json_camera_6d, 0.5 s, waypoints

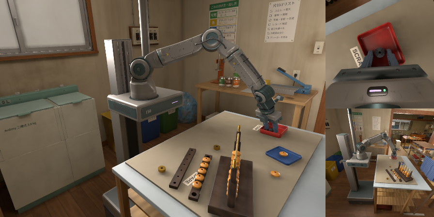R 565 106 1022, 41 78 47, 44 29 -85, 41. Base. Camera 489, -4 -94 -33
{"arm": {"position": [0.565, 0.106, 1.022], "rotation": [0.799, -0.560, 0.221, 0.436, 0.285, -0.853], "gripper": 0.041}, "base": [0.000, 0.000, 0.000]}

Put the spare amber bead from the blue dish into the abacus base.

{"arm": {"position": [0.561, 0.078, 1.004], "rotation": [0.798, -0.560, 0.221, 0.436, 0.285, -0.853], "gripper": 0.046}, "base": [0.000, 0.000, 0.000]}
